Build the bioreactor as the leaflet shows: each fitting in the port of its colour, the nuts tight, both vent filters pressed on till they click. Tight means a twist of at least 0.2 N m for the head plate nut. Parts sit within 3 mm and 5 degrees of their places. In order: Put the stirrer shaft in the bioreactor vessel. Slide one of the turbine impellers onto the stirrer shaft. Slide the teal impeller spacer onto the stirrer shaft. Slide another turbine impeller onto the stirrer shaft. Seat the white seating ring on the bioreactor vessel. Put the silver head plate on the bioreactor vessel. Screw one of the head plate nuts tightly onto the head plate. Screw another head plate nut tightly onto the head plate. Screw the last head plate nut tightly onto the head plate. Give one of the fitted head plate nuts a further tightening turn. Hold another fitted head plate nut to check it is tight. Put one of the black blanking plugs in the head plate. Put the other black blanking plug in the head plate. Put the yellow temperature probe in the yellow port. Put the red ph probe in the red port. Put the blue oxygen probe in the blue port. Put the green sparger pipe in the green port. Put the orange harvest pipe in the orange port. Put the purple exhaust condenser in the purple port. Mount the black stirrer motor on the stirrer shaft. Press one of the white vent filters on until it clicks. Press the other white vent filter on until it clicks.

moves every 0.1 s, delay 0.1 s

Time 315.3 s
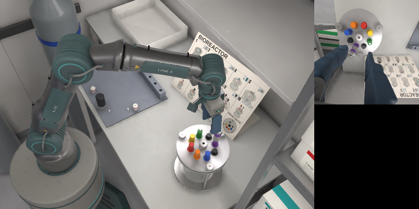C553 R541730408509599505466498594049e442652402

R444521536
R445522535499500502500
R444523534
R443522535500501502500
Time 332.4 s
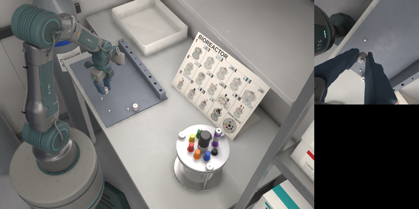C553 R444782484499600501556500583021e413646428

R551473457498511499500
R551473457498511499500
R551472457498510499500
R552472457499510499500
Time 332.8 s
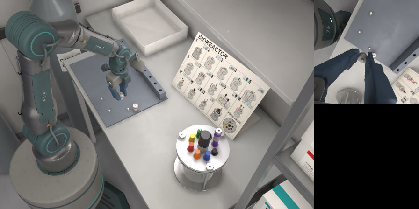C553 R464771467499600501568500573021e413644416

R552472457499510499500
R552473458499510499500
R552473458498510499500
R552472458498511499500
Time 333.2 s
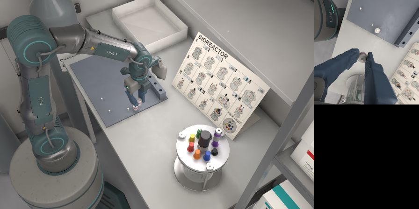C553 R485760450499600502577500564021e415644411

R552472458498511499500
R551472458499511499500
R552473458499510499500
R552473459499510499500
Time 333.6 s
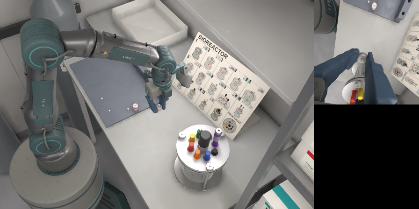C553 R505749433499600501586500551021e423645409

R552473459499510499500
R551474460499510499500
R549477461499508499500
R541484468499505499500
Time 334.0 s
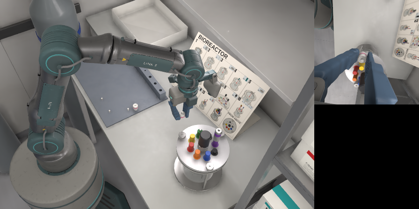C553 R526739416499600501592500539021e435649406

R531493476499503499500
R517503487
R506509494
R500508499
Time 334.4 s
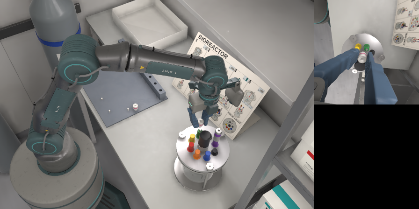C553 R540736406500600500594500534021e446654403

hold
hold
hold
hold
hold
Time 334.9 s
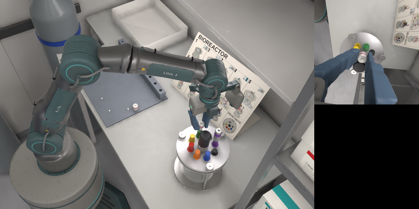C553 R540738406500600500594500534021e447654403

hold
R497498500
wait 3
R500505502
R501511505501500499500
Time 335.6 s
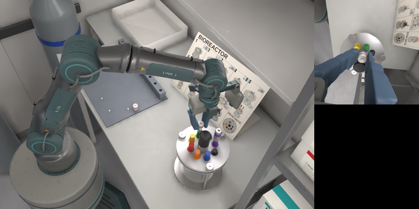C553 R540738406500600500594500534021e446654403

R502515506
R501513504
R499510502
R498508501
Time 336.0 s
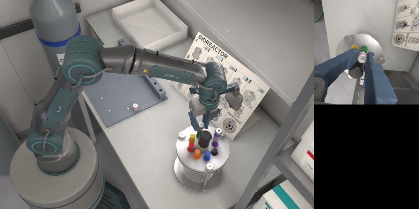C553 R541743408501600501594499534021e448655404

R498507500
R498509500
R499506499
R498508500
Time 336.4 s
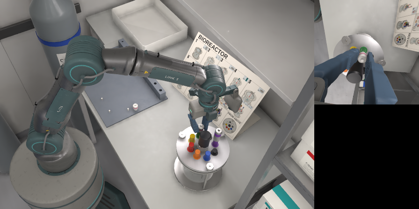C553 R541746408501600501594499534021e449655404

R498509500
hold
hold
hold
R498504499
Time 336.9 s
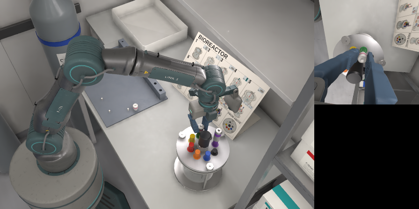C553 R541746408501600500594499534021e449655404

R498500499
R498497499
R498496499
R497495500
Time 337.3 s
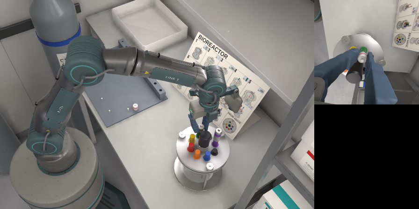C553 R541746408501600501594499534021e449655404

hold
R498497500
hold
hold
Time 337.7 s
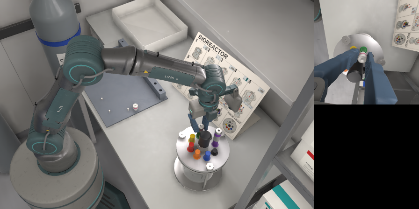C553 R541745408501600501594498534021e448655404

R498500499
R498501500
R498501500
hold
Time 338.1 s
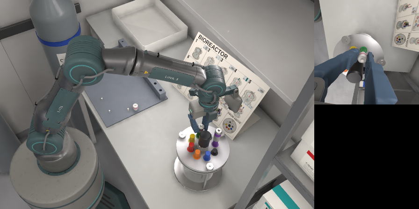C553 R541746408501600501594499534021e448655404

hold
hold
R498499499500500500511
hold
hold
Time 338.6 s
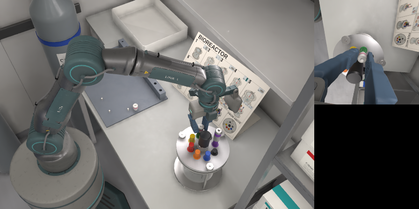C553 R541746408501600501594499534029e449655404

hold
R499493500
R499484500
R498476502
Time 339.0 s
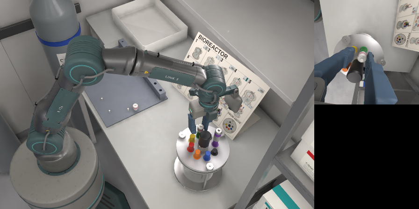C553 R541745408501600501594499534032e449655404

R495474504
R487481512500497500500
R476494522499493500500
R465508533499487500500
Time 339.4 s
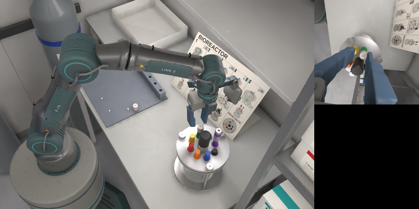C553 R538737411501600501593499536032e445653404

R459519539499482499500
R456527541499479499500
R456531541498478499500
R457533541498477500500
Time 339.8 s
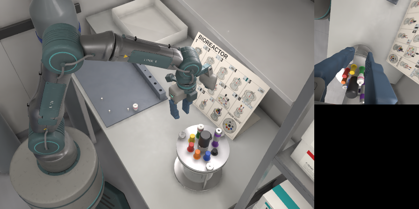C553 R522746427503600498581499559032e434649409

R459534541499477499500
R459536540499478499500
R458536539500478499500
R457536539500478499500
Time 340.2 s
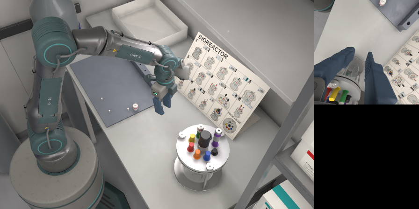C553 R506760444505600496559500581032e428647413

R458536539500477499500
R458536540500477499500
R458536540500478499500
R459534538500480499500
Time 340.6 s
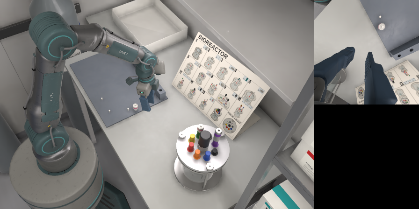C553 R490776460508600497530500595032e426647420

R462531535500482499500
R469525529501487499500
R478518521501493500500
R488510511
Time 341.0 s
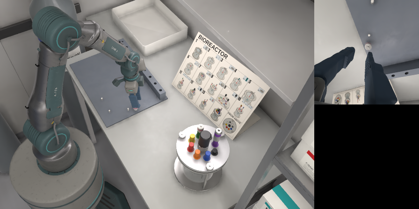C553 R476788473511599498508501600032e426650430

R495504505
hold
hold
hold
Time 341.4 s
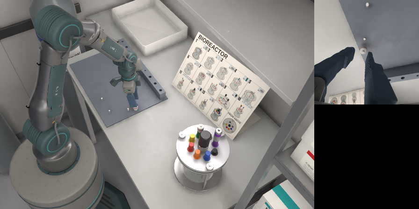C553 R474790475510599499508501600032e427651433

hold
hold
R501499499
hold
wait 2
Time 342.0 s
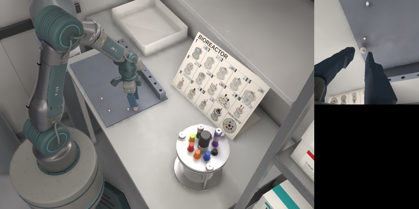C553 R474790475510599499508500600032e427651432

R499506500
R498513500
R498521500
R499523500501500499500
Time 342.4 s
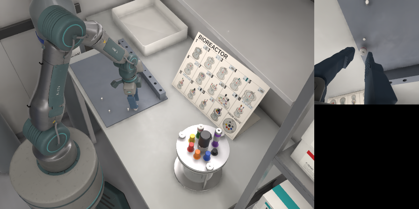C553 R474793475510599499508501600032e429652434

R499520499
R499513499
R499505499500500500500
hold
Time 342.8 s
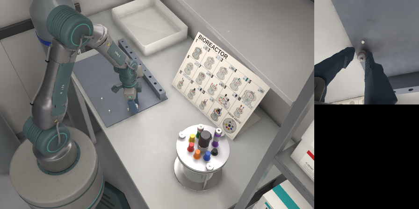C553 R474801475511599499508500600032e433655439

hold
hold
R499499499500500500479
hold
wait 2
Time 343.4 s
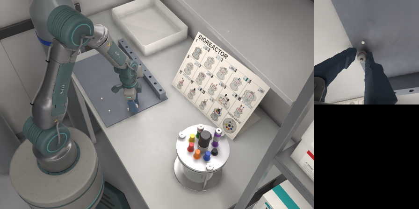C553 R474801475510599499508500600022e433656439

hold
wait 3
R501490498
R505480495
R515468487500498500500
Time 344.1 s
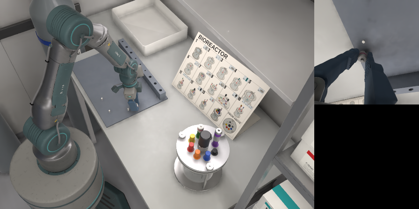C553 R475799475510599499507500600021e433655439

R525462478500495500500
R534457471500494500500
R538456467500493500500
R539455465499492500500
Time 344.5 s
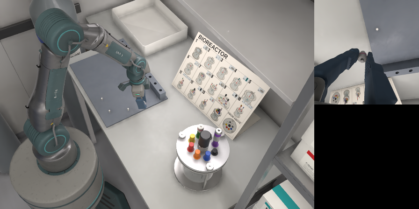C553 R485784466510599501501499600021e429650427

R539455465499492499500
R538454465499492499500
R538454465499492499500
R537453465499492500500
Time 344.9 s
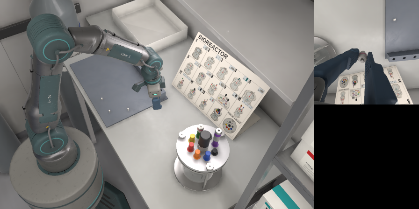C553 R501766452510599502489499599021e425647416

R536452466499492500500
R536452466499492500500
R536453465499492499500
R537454465499492500500
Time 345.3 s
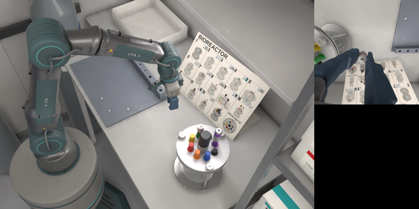C553 R516747438510599503478499598021e425646410

R536454465499492500500
R534457467499493500500
R530462471499495499500
R522471478499497499500
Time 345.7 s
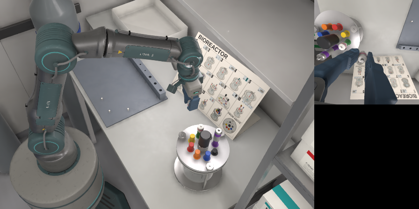C553 R530729424509599504468499595021e430647407

R514481486
R507490493
hold
hold
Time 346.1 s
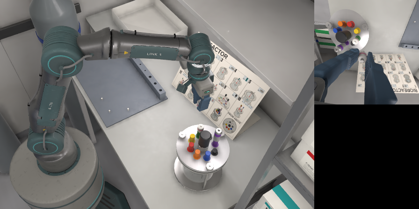C553 R536723419510599504466500594021e435649406

hold
hold
hold
R497499500
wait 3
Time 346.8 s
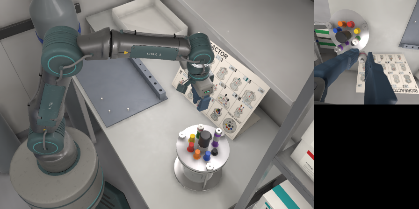C553 R535723419510599504466500594021e435649406

R504500493
R511502485501500501500
R521505475503500501500
R527506468504500501500
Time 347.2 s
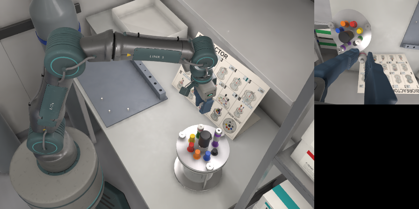C553 R538724416509599505466499594021e437649405

R528506465503500500500
R525506469502500500500
R517506478
R509506487
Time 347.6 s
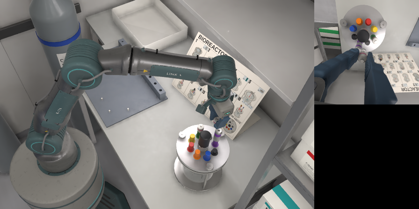C553 R550727403508599509466494594021e448655401

R502507495
R499507499
R499507500
R499507500
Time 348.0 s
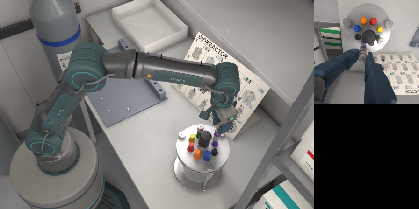C553 R551730401508599509466495594021e451656399

R499506500
R498508500
hold
R498508500501500501500
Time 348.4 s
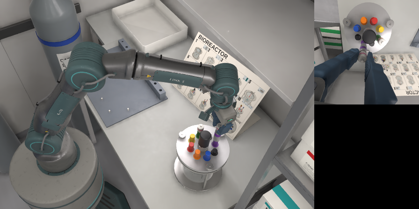C553 R551731400509599508466495594021e451656400

R499508500
R498507500
R498504500
R498500500
R498497500
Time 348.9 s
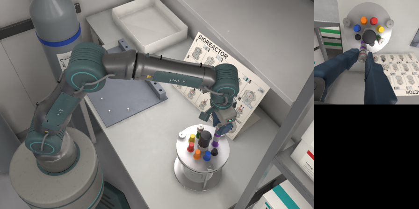C553 R552731400509599509466495594021e452657399

R498495500
hold
hold
hold
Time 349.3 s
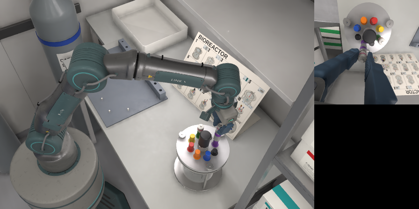C553 R552730400508599509466494594021e451657399

hold
R498499500
R498501500
hold
hold
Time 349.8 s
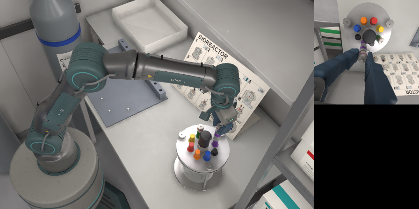C553 R552731400509599509466495594021e451657399

hold
R498498500500500500539
hold
hold
hold
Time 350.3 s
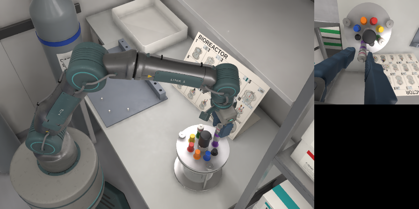C553 R551731401509599509466495594043e451656399

R498497500
R498489501
R497477501
R493463501
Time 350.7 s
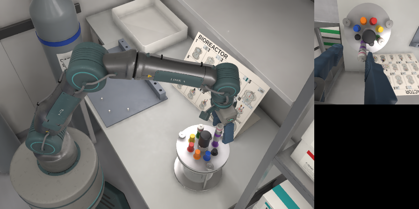C553 R551730401508599509466494594060e451656400

R486454500
R473454500
R464461499
R466472499
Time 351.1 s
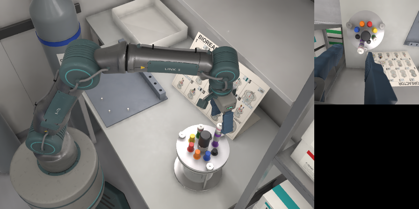C553 R546714401509599509466495594060e446653400

R475482499
R488492500
hold
hold
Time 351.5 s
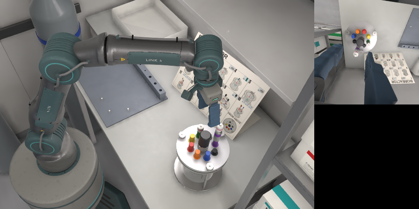C553 R536706401509599509466495594060e436649400

hold
hold
hold
hold
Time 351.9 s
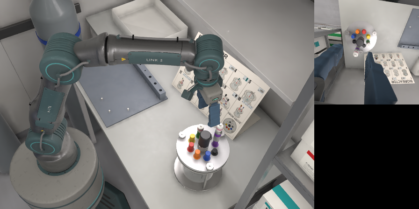C553 R536706401508599509466494594060e436649400

hold
hold
hold
hold
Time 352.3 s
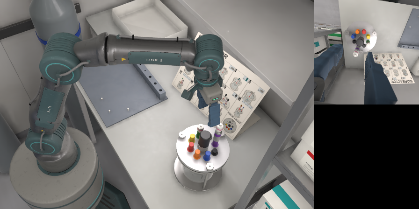C553 R536706401508599509466494594060e436649400

hold
hold
hold
hold
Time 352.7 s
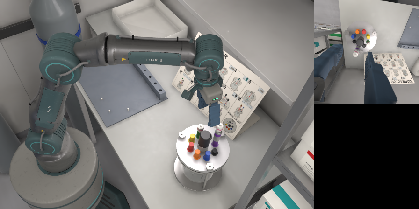C553 R536706401508599509466494594060e436649400

done
